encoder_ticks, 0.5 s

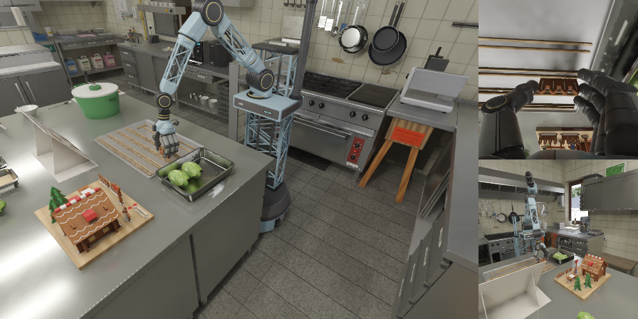R joints 17 39 -1 110 12 21 -118, 702 -176 70, 18 2 -98, 0 100 2, 76, tips 0 -49 176, 30 43 178, 0 50 178, -30 44 178. Torso joints 569. Base. Camera 1345 827 794, -66 -49 -57, -62 79 3
2237,2494,2042,3304,2189,2292,706,76,0,-49,176,30,43,178,0,50,178,-30,44,178,569,0,0,2048

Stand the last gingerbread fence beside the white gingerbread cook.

2231,2467,2036,3301,2181,2323,718,61,0,-47,176,30,44,178,0,44,178,-30,45,178,569,0,0,2048
